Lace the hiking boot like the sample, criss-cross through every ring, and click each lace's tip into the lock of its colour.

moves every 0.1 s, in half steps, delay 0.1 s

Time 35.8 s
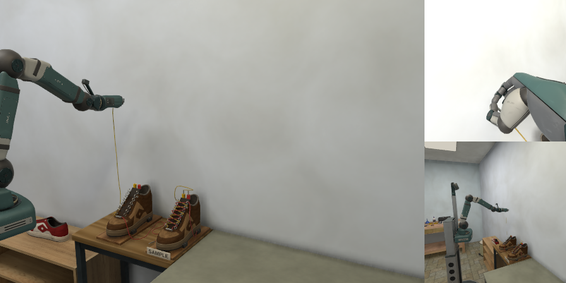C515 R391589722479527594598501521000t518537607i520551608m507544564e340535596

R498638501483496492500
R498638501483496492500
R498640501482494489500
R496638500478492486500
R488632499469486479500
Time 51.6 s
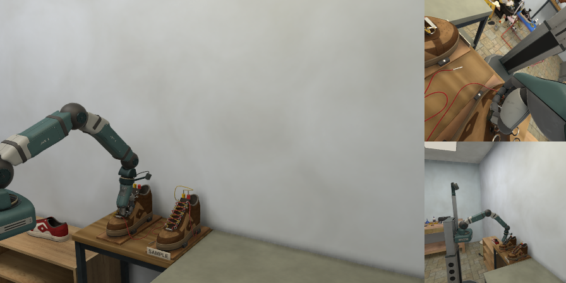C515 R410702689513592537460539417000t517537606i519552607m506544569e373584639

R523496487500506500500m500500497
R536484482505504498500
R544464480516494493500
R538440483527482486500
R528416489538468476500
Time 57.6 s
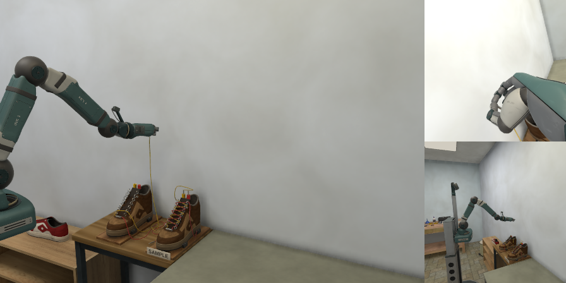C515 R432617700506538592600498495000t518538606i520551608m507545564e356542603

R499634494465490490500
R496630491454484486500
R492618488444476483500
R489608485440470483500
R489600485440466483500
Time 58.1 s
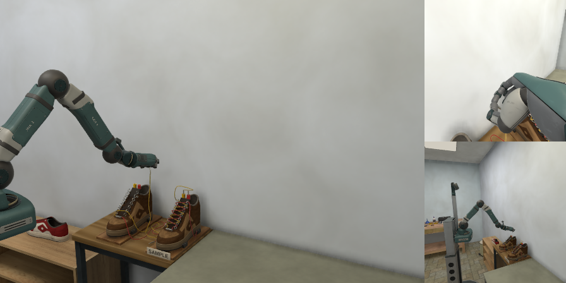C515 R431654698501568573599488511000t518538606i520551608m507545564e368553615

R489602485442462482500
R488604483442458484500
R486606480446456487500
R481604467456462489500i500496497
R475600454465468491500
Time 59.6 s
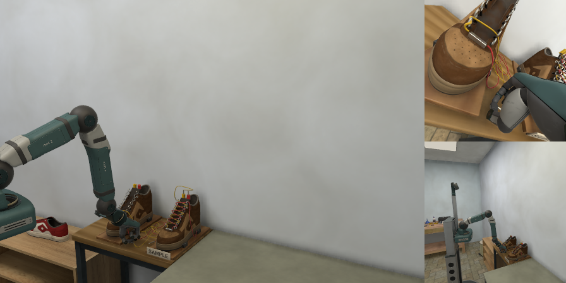C515 R415725664500600500571500570000t518538606i519552608m507544567e386586630

hold
hold
Rt500502499
Rt500501500i500499500
Rt500499500i500501500
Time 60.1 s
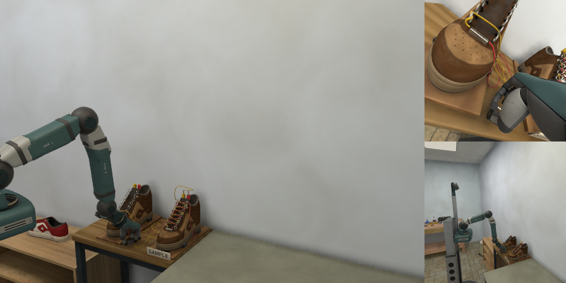C515 R415726664500600500571500570000t518538606i519552608m507544567e386586630

Rt500496500i499503500
Rt500494500i499505500
Ri499509499m500500502
Rt499498500i499507499
Rm500500502
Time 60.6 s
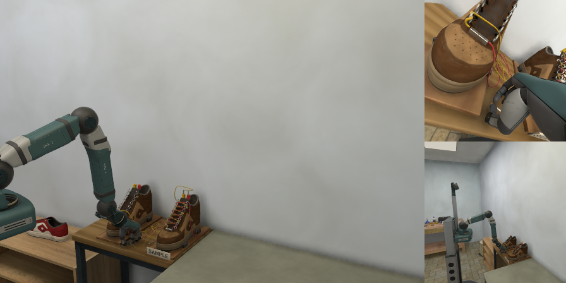C515 R415726664500600500571500570003t518533606i518558608m507544568e386586630

Ri500501500m500500502
Rm500500502
Rm500500502
R507500492500502500500m499500502
R515500484500504500500m499500502
R519500478500506500500m500500502
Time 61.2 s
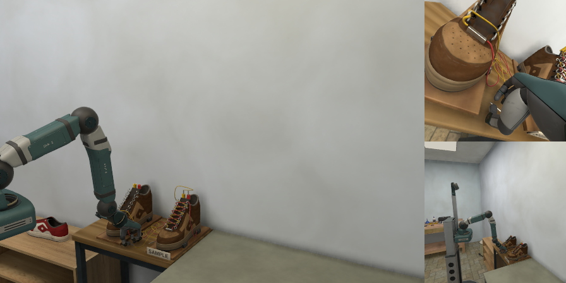C515 R416726663500600500572500570004t517533606i518561608m506543572e386586629

R518502481500506500500m500500502
R512502488
hold
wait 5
Rt500505500i500495500
hold
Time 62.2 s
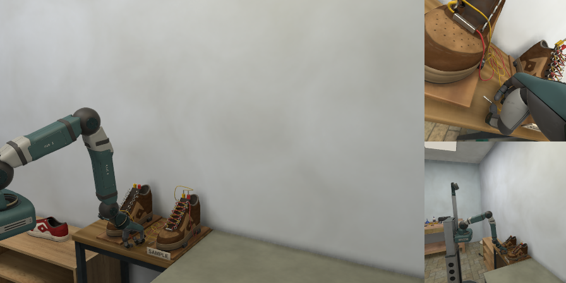C515 R419726660500600500574500567004t517533606i518561608m506543574e389587627

R500502500
Ri500495500
hold
Rt500501500i500495500
Rt500502500i500496500
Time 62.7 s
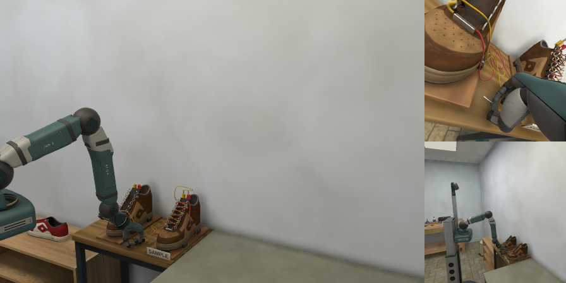C515 R420726660500600500574500567000t517538606i519554608m506543574e389587627

Rt500503500
R499502498500500500500t500500499i500499499
Rt501504498i501496498m500500497
hold
Rm500500497
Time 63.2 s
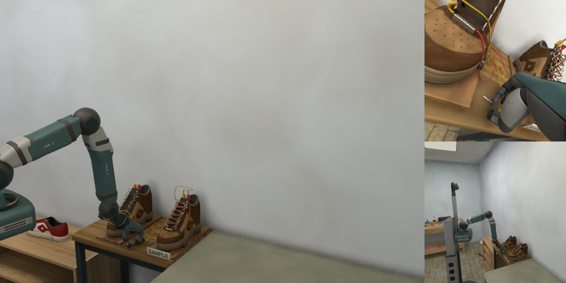C515 R419726660500600500574500567000t517539606i519553608m506543573e389587627

Rm500500497
Rm500500497
Rm500500497
hold
Rm500500497
hold
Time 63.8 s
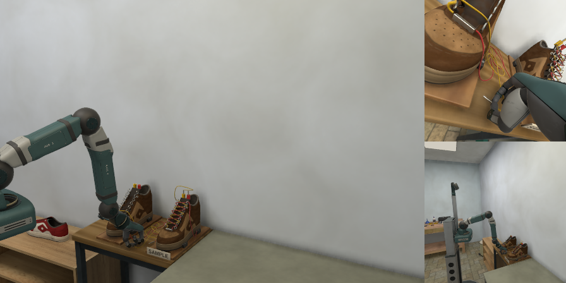C515 R420726660500600500574500567000t518539606i519553608m506543568e389587627

hold
Rm500501498
hold
hold
hold
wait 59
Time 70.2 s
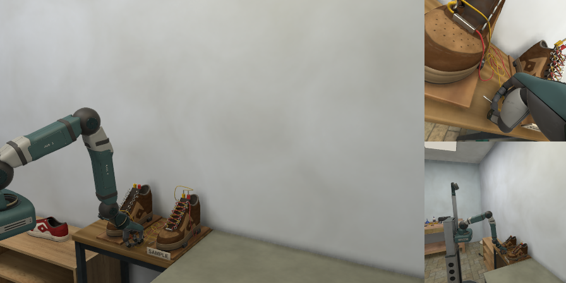C515 R419726660500600500574500567000t518539606i519553608m506544564e389587627

R500462504501498497500
R499422513506498493500
R500404539515494484500
R501404565522488477500
R502404582526486471500
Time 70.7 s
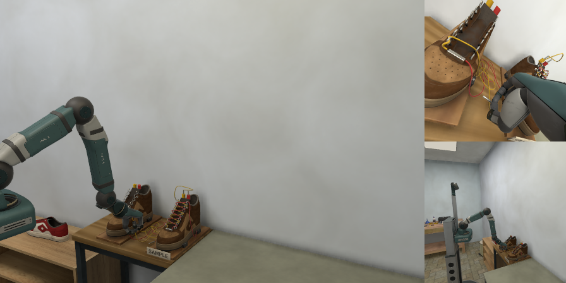C515 R420710666508599508571489569000t518539606i519553608m506544564e384577625

R497410587529486472500
R474434578528484474500
R446462566525482478500
R433490552519482485500
R434508543513484490500
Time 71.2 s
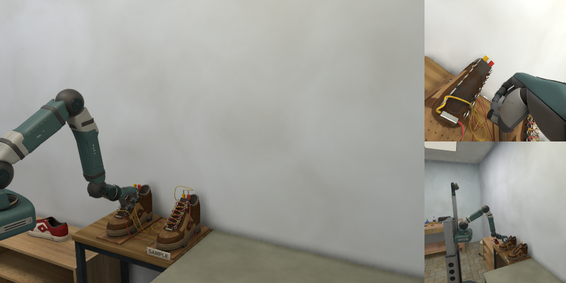C515 R414692687528590533554457572000t518539606i519553608m506544564e374570629

R458520534506488495500
R485522529504494498500
R497516517
R499506507
hold
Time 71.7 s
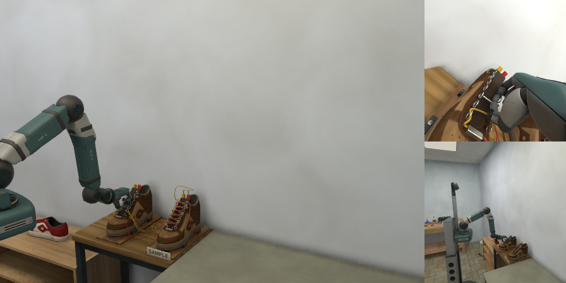C515 R407696694528588539548452573000t518539606i519553608m506544564e372577636

hold
hold
hold
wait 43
R492500501500498500500
R485500505500496500500
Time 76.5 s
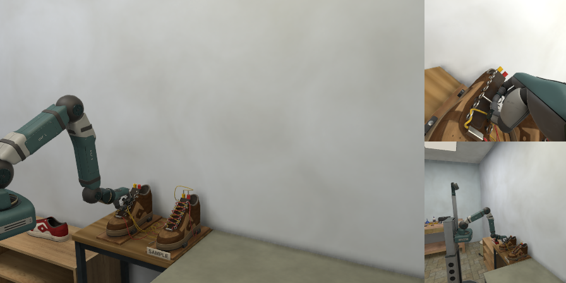C515 R407696694528588539548452573000t518539606i519552608m506544564e372577636

R482502508500496500500
R483504510500496500500
R485506511500496500500
R487506510500496500500
R490504507
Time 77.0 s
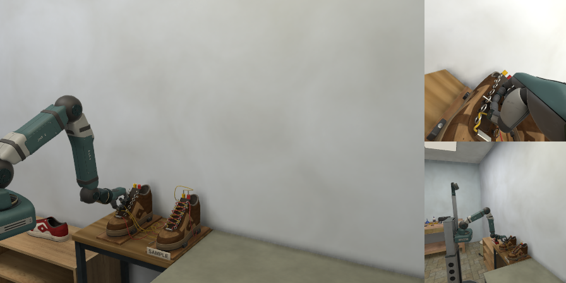C515 R403697696527588540545452575000t518539606i519552608m506544564e370578638

hold
hold
hold
hold
hold
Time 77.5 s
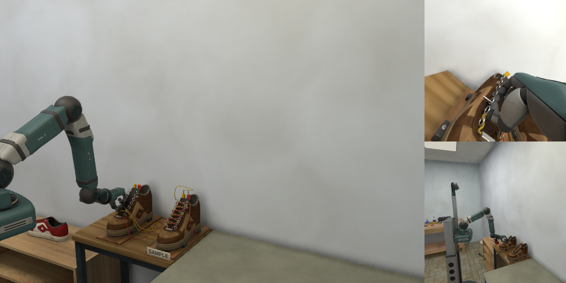C515 R401697697526588540544452576000t518539606i519553608m506544564e369578638

hold
hold
hold
hold
hold
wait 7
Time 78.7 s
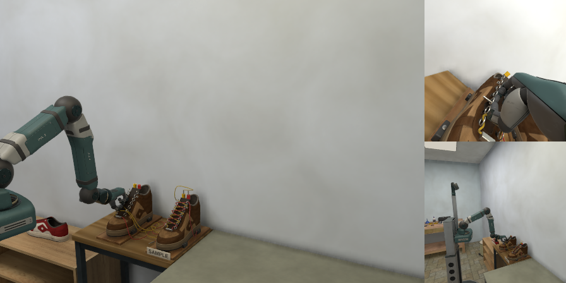C515 R401697697526588540544452575000t517539606i519553609m506544564e369578638

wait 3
Rt500501499i500499498m500500503
Rt500497500i499504499m500499507
Rt500494501i499508499m500499509
Ri499508500
Rt501494501i499506500m500499503
Rt501496500i499504500m500500502
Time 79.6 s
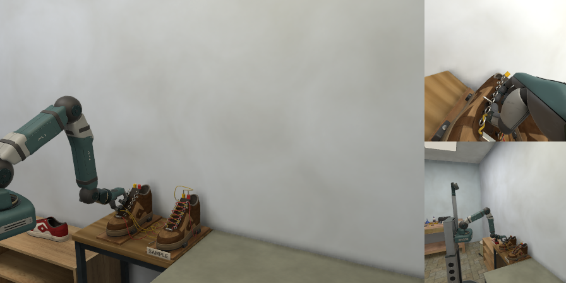C515 R401697697526588540544452576001t517535606i518559607m506543573e369578638

Rt502496500i500501500
Ri500499500
hold
Rt502499500
R500500496
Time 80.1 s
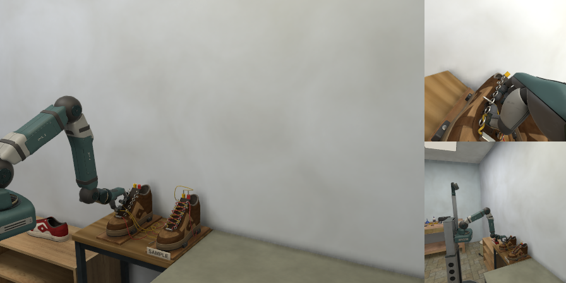C515 R401697697526588540544452576005t517532606i518562608m506543574e369578638

hold
R500500496t502500500
hold
hold
hold
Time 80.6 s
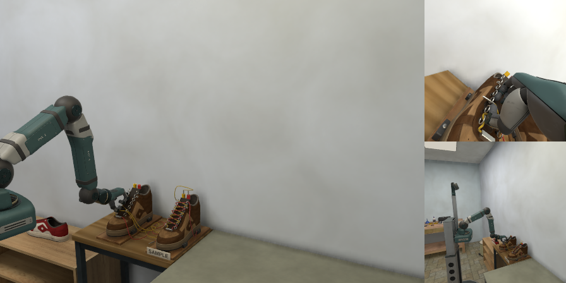C515 R401697697527588540544452576004t518533605i518561608m506543574e369578638

Rt501500501
hold
hold
R495486494502500499500
R488474488505500498500
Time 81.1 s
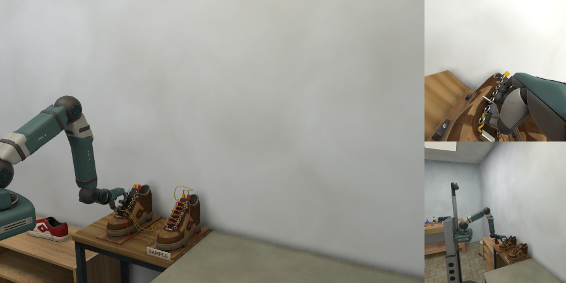C515 R401697697527588540544452576004t518533606i518561608m506543574e369578638

R478480495518498492500
R473498503529496487500t499500500
R479514512529496487500
R488522517524496489500
R497522519513498494500
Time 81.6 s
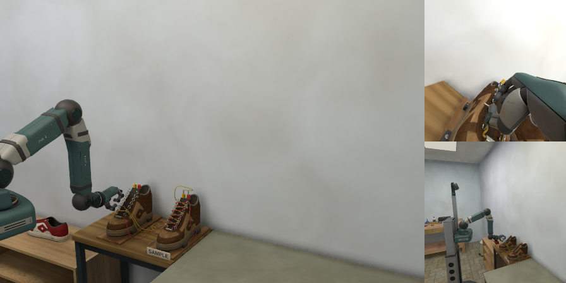C515 R396694697532577555538437567004t518533606i518561608m506543574e369583641

R506520517
R507514510
hold
hold
hold
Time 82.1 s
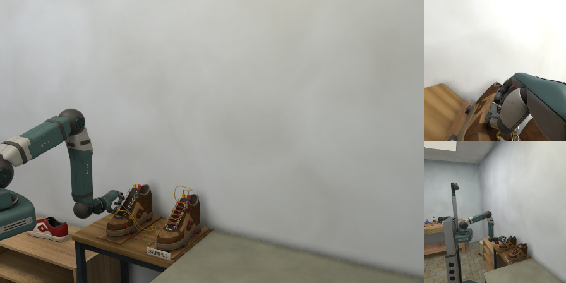C515 R397698701533573559536432564004t518533606i518561608m506543574e369591644

hold
Rm500501500
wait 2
Rt500505500i501495500
hold
Rt500504500i501495500
Ri500495500
Ri500495500
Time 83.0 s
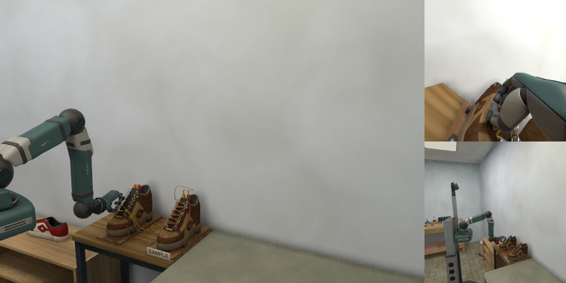C515 R397698700533573559536432564000t518537606i519557608m506544574e369591644

Rt500501500i501495500
Rt500498500i500499500
Rt500502498i501497498m500500499
Rt500504497i500496497m500500497
Rt500504498
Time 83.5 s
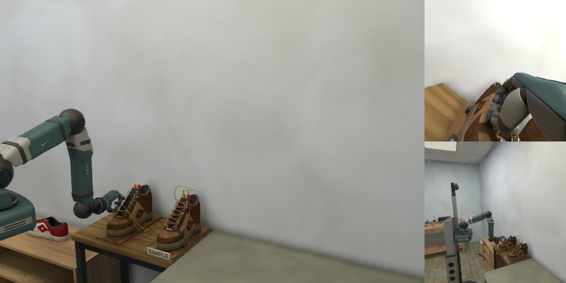C515 R397698700533573559536432564000t518536607i519553608m506544574e369591644

Rm500500497
Rm500500497
Rm500500497
Rm500500497
hold
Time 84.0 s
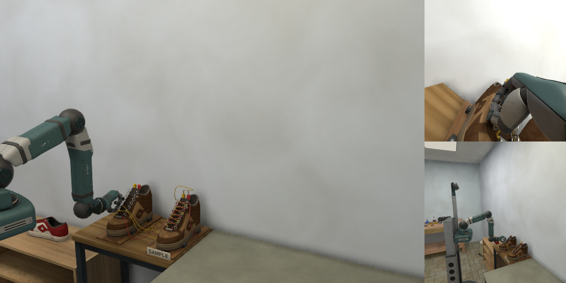C515 R397698700533573559536432564000t518538606i519551607m507544569e369591644

R492498506502498499500m500500497
R475496513502494499500
R464482518503494507500
R460456523508496518500
R465426520517500534500
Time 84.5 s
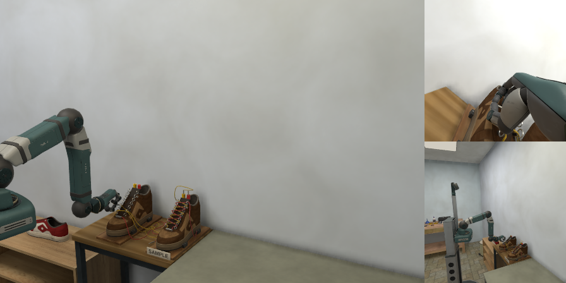C515 R392697703530573561536432564000t518538606i519551607m507544565e367590645

R473400514525506550500
R482384513529508559500
R485378511530510561500
R487378510529510559500
R488376512526508558500
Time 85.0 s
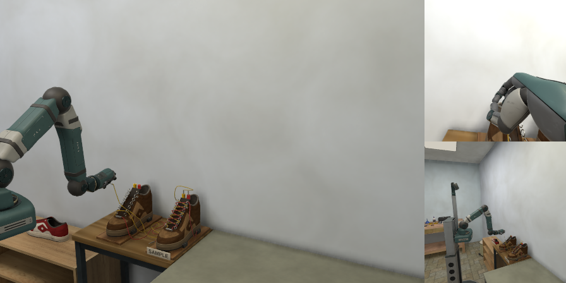C515 R385670708502564576567443547000t518538606i519551607m507544565e359567636

R494372511525508555500
R501366508522508549500
R508362507521508541500
R512360508519508537500
R515360509517508538500
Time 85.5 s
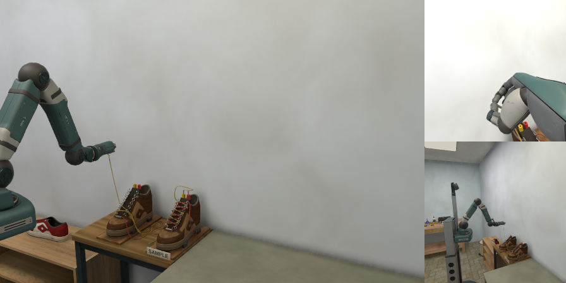C515 R383634711483542589591473530000t518538606i519551607m507544565e349545615

R514360507516508536500
R514358507517508534500
R512358508517508534500
R510360507515506528500
R509358505513504518500
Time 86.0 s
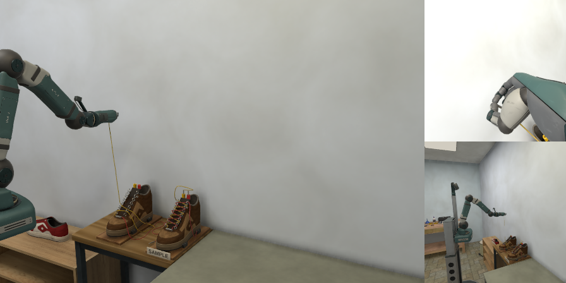C515 R386595713479520596598501521000t518538606i519551607m507544565e338534593

R505356502510502508500
R503358501507502501500
R500356500505500498500
R500356500507500497500
R500356500507500497500
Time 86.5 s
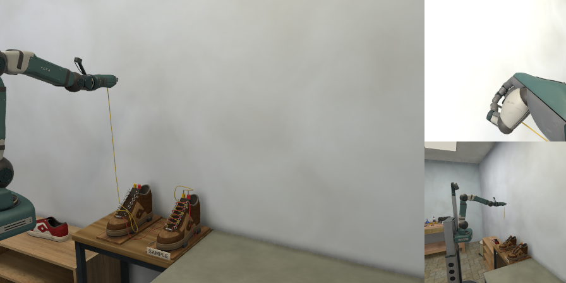C515 R387556714480511597598507519000t518538606i519551607m507544565e332532579

R503358501505500498500
R502368499505500498500
R500388500
R500408500504500498500
R501424502
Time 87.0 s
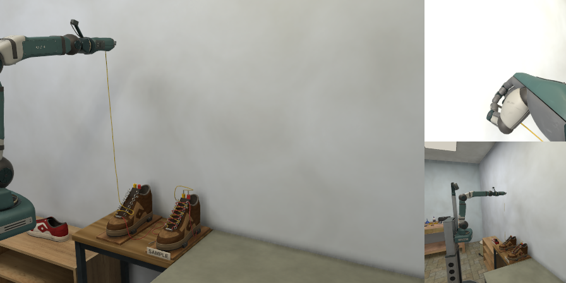C515 R387520714480507598598505520000t518538606i519551607m507544565e331532578

R503448501
R502474499
hold
hold
R500502500
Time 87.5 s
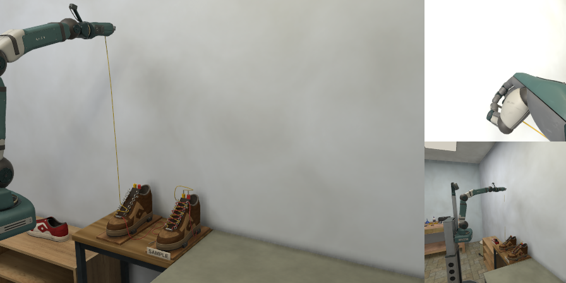C515 R387508714480506598598504520000t518538606i519551607m507544565e333532580

hold
hold
hold
hold
hold
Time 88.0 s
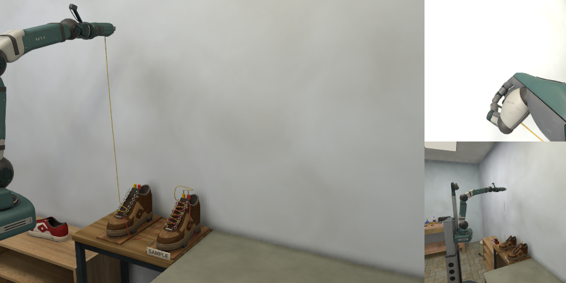C515 R387508714480506598598504520000t518538606i519551607m507544565e333532580

hold
R504560509498500501500
R510620517496500502500
R512646521496500502500
R512646521496500502500
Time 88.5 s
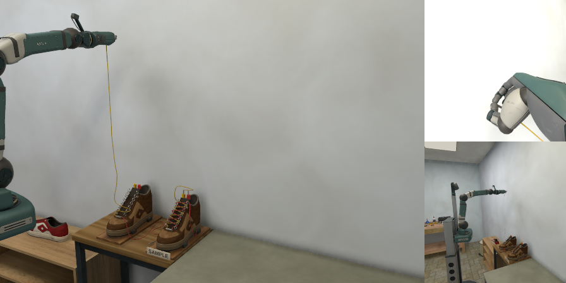C515 R388521716480507598598505520000t518538606i519551607m507544565e332532580

R511646519496500502500
R511646519495500502500
R507644516491500500500
R505644511487498495500
R502644505483498492500
